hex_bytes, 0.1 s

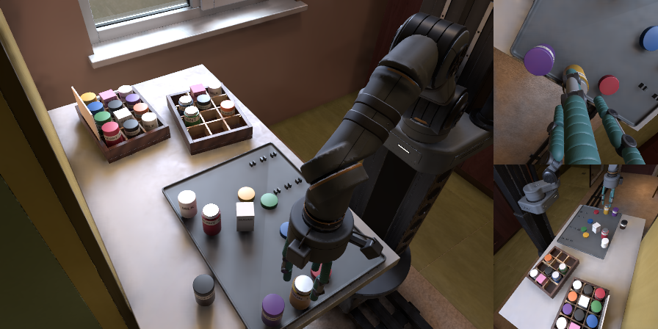R 126 676 354, 0 100 -1, -35 1 94, 56. Camera 779, 1 72 70, 100 -2 0

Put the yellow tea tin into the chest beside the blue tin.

80480888A8008008008FF
